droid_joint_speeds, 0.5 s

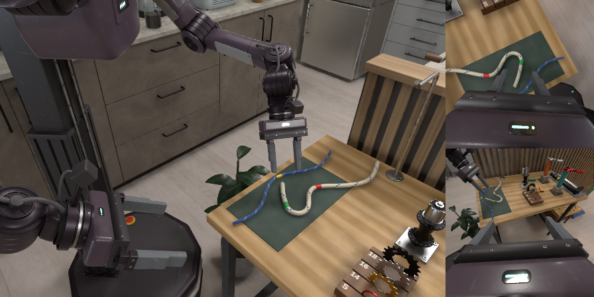R joints 0 114 -95 118 64 19 -113, 286 -444 224, 83 33 -46, 42 -90 13, 110. L joints 38 3 -46 66 -59 -36 -151, 516 -127 96, 13 -54 -83, -97 -23 0, 52. Torso joints 818. Camera 391 -772 643, -4 79 -61, 100 5 0

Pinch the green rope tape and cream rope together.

[0.00, 0.00, 0.00, 0.00, 0.00, 0.00, 0.00, 0.00, 0.05, -0.13, -0.12, -0.28, 0.17, 0.08, -0.15, 0.60, 0.000]
